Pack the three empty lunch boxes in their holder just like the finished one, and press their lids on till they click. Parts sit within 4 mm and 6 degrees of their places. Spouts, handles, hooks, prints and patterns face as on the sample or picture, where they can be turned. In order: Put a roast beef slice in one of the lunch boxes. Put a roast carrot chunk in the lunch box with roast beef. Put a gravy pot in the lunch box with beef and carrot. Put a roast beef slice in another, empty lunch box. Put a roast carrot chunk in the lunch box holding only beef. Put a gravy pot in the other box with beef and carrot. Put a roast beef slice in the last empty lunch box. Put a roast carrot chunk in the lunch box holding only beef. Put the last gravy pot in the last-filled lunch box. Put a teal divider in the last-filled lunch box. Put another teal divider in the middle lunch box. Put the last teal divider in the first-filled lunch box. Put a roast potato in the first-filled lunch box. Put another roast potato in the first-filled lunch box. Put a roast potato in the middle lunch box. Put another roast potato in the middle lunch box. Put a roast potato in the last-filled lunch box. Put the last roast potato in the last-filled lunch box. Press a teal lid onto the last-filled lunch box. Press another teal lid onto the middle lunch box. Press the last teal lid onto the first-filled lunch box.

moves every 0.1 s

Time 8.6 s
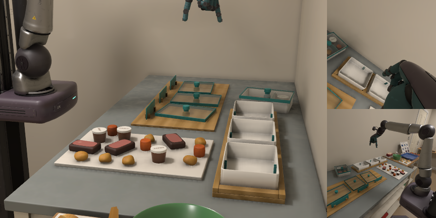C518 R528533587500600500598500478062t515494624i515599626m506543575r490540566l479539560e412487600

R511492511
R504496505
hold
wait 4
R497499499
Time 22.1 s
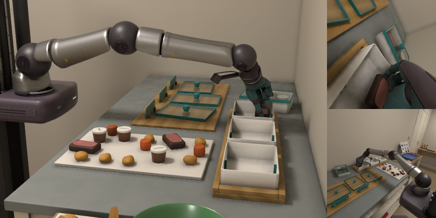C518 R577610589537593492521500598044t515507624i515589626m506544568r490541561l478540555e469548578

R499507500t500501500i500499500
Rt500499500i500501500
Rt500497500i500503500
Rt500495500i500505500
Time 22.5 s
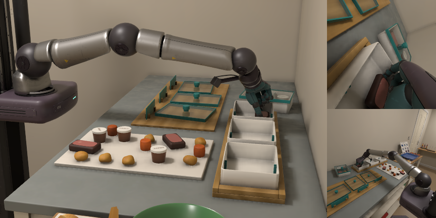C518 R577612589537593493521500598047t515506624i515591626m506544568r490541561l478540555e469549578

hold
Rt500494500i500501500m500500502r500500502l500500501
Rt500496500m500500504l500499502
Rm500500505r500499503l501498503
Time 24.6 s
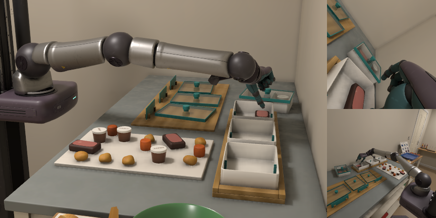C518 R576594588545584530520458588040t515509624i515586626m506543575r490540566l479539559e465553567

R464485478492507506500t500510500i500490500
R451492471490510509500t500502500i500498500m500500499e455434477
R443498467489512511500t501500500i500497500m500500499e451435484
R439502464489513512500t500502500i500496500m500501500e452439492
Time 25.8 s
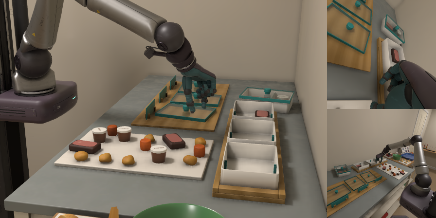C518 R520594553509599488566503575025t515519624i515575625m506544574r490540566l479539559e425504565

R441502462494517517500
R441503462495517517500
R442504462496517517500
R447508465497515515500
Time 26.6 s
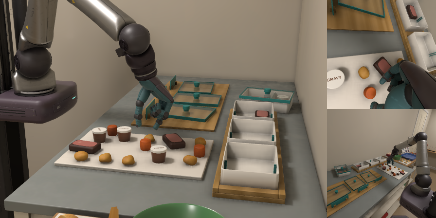C518 R487599532474595483581531550025t515519624i515575626m506544574r490540566l479539559e419499570

hold
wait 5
R500500501
hold
hold
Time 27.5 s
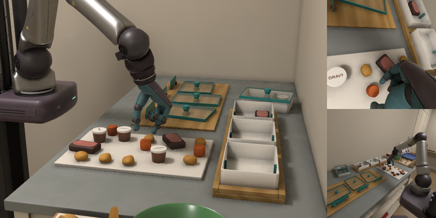C518 R486602531472595483581533549025t515519624i515575626m506544574r490540566l479539559e420499569

R499500501
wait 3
R500506500
R500514500
R500520500
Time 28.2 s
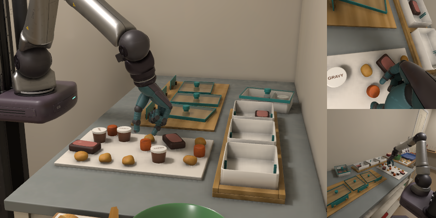C518 R486603531472595483581532549025t515519624i515575626m506544574r490540566l479539559e420500568

R499521501t500505500i500495500
R499518501
R499514501t500505500i500495500
R499509500t500504500i500495500
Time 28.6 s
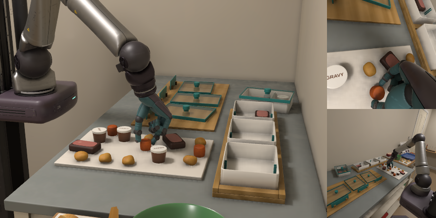C518 R486610531472595483581533549018t515524624i515571626m506544574r490540566l479539559e422502566

Rt500503499i500496499m500500499r500500499
Rt500504499i500494499m500500497r500500497l500500498
Rt500505499
Rm500500497r500500497l500500497
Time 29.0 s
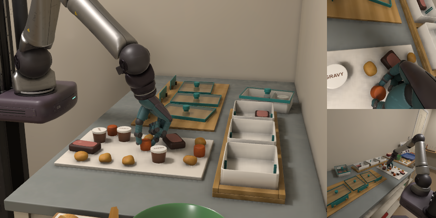C518 R486612531472595483581532549016t515525624i515568625m506544572r490540564l479539558e422503566

Rm500500497r500500497
Rm500500497l501501498
Rm500500497r500501498
R500493501
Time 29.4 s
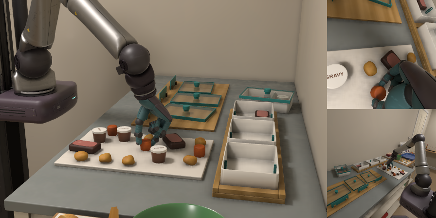C518 R486612531472595483581532549015t515526624i515567625m506544569r490540561l479540555e422503565

R500483501
R502472502499500500500
R507465505
R518467511
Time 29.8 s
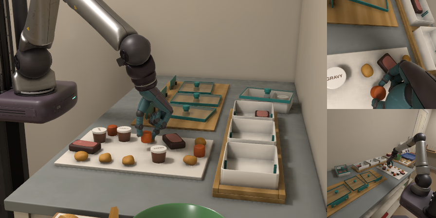C518 R487604532472594483581533549015t515526624i515568625m506544568r490541561l479540555e421500568

R532475519
R544484527500499500500
R553490533
R558493536
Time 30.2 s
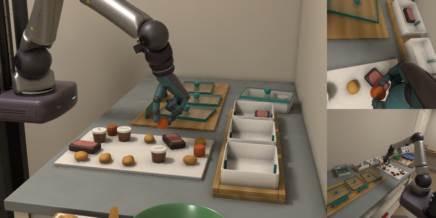C518 R500598539472594482580533550015t515526624i515567625m506544568r490541561l479540555e426501572

R560494537500499500500
R560494537
R560495537500499499500
R560495537500499499500
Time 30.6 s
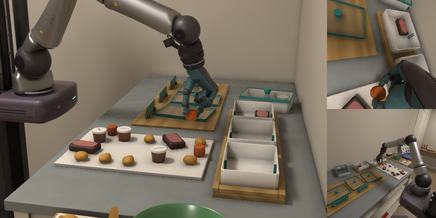C518 R521596551472594482580533550015t515526624i515567625m506544568r490541561l479540555e439507575

R560496537
R560497537500499500500
R560499537500499500500
R558500535
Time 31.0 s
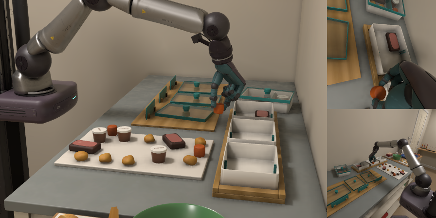C518 R542595563472594482579533551015t515526624i515567625m506544568r490541561l479540555e453518579

R553500532500499499500
R543504526500499499500
R530512520
R518521512
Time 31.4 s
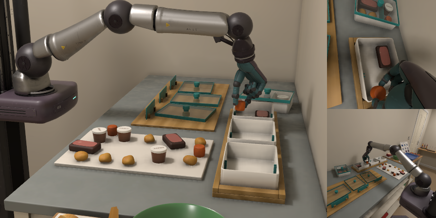C518 R558597573472594482579533552015t515526624i515567625m506544568r490541561l479540555e466535584

R508527505
R502528501
R499525500
R499518500
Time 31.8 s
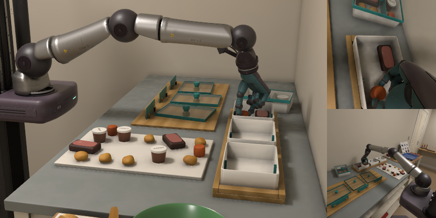C518 R560606574473594482579533552015t515526624i515567625m506544568r490541561l479540555e468540585

hold
hold
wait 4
R498499499
hold
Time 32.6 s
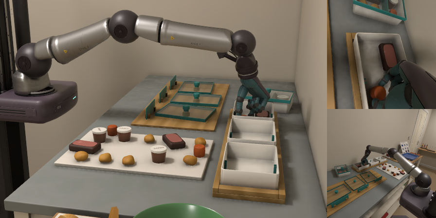C518 R560608574473594482579533552015t515526624i515567625m506544568r490541561l479540555e468541584

hold
R498499499
hold
hold
R498503501
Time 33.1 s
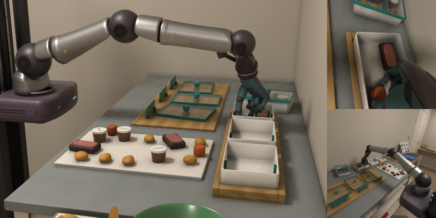C518 R560608574473594482579533552015t515526624i515567625m506544568r490541561l479540555e468540584

R497506501500499500500l500500499
R497506501t500501500i500499500l500500499
Rt500499500i500501500l500500501
Rt500497500i500503500l500500501
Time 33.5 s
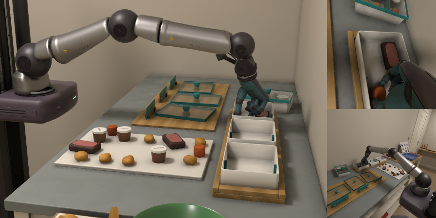C518 R560610574473594481578533553016t515525624i515568625m506544568r490541561l479540555e468540584

R498499499
R499489499
R500477499i500501500m500500502r500500502l500500501
R501468500i500501500m500500504l500500502
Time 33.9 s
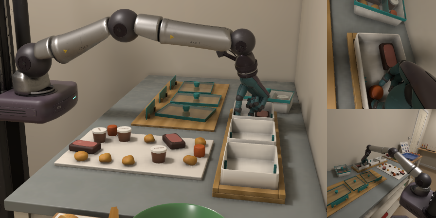C518 R560606574473594481578533553019t515523624i515571625m506544569r490541562l478540556e468540584

R501467500t500494500i500506500m500500505r500499503
R496469498500500499500t500492500i500508500m500500502r500499503l500500502
R488473496500499498500m500500502r500500502
R475479493500497497500m500500502r500500502
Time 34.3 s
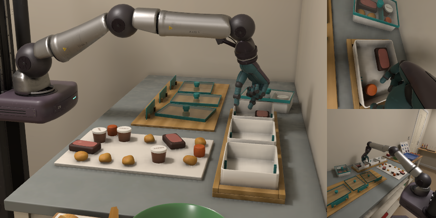C518 R559596573474595481578532553030t515516624i515578625m506543572r490540565l478540558e467536585

R463486491500496496500l500499501
R452492489500494494500
R441496486500493493500
R432498484500492491500l501500501
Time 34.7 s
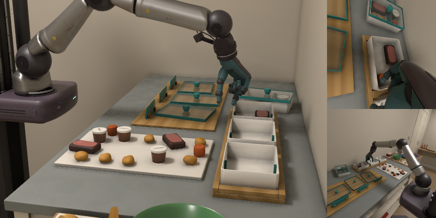C518 R543594569482596479577527559031t515515624i515579625m506544574r490540566l478539559e452517581

R427500483499492491500
R425501483499492491500
R425502484500492491500
R425502483500492491500
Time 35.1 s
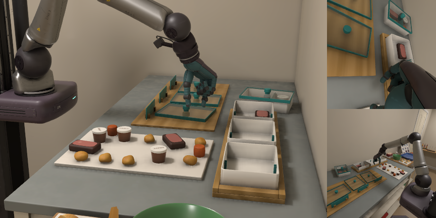C518 R519594563496597477573518565031t515515624i515579625m506544574r490540566l479539560e430500577

R426502483501492491500e441474499
R426502482500493492500
R426502482501493492500
R426501482501493491500
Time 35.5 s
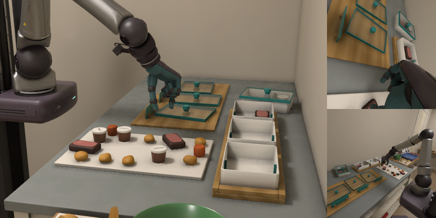C518 R495594557508597478569511571031t515515624i515579625m506544574r490540566l479539560e410492577

R426501482501492491500
R427501482501492491500
R427502482501493491500
R429502483501493491500
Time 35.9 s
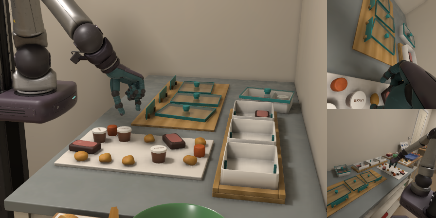C518 R471595551520596480564503577031t515515624i515579625m506544574r490540566l479539560e395488582

R434504484501494491500
R444506486501495493500
R460510490501496495500
R475511493
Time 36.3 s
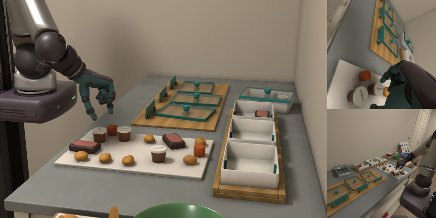C518 R454597547529594482559497581031t515515624i515579625m506544574r490540566l479539560e388487584

R488508497
hold
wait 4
R500500500
hold
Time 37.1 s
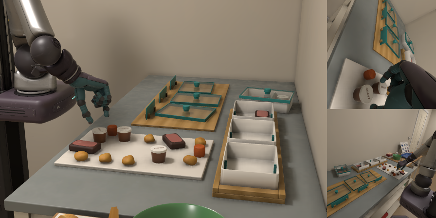C518 R452599547529594482559497581031t515515624i515579625m506544574r490540566l479539560e387488582

R501501501
hold
R500500501
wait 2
R499507500
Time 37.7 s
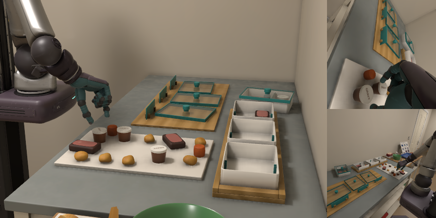C518 R452599547529594482559497581031t515515624i515579625m506544574r490540566l479539560e388488582

R499514499
R499520500
R499521500t500505500i500495500
R499519500500499500500
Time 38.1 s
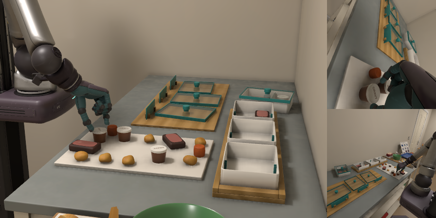C518 R452605547529594482559497581028t515517624i515576625m506544574r490540566l479539560e387490577

R499515500i500495500
R499509501t500504500i500495500
hold
hold
Rt501505499i501494499m500500497r500500497l500500497
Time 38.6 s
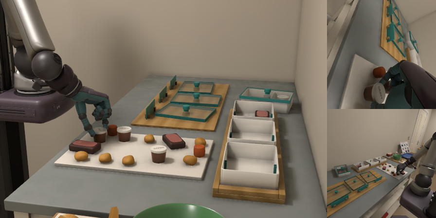C518 R452608547530594483558497581024t515520624i515573626m506544574r490540566l479539559e387492573

hold
Rt501507499i501493499m500500497r500500497
Rm500500497r500500497l500500498
Rm500500497r500500497l500501498
R500494500m500500497r500500497l500501498
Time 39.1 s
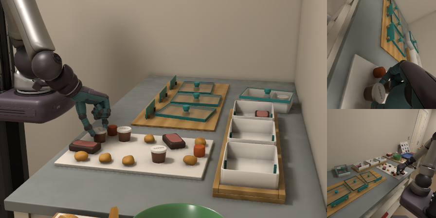C518 R452608547530594483558497581023t515520624i515572626m507544569r490540561l478540555e387492573

R500484500
R502473500m500500497r500501498l500501498
R507465501500501500500
R518466503500502500500
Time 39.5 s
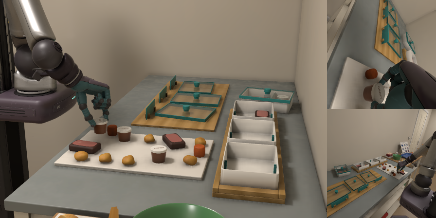C518 R453600547529594482558497581023t515520624i515572626m507544566r490541559l478541553e388489579

R533474504499503500500m500501500r499502499
R547484506498504501500
R559491507498505502500
R566495508498506502500
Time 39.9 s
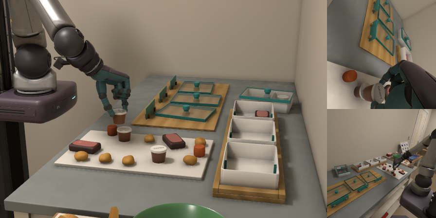C518 R469594548527594479562499578023t515520624i515572626m507545566r490542558l478541553e391488582

R569496508497507501500
R570497509497507501500
R570496509497507501500
R570496511497507502500
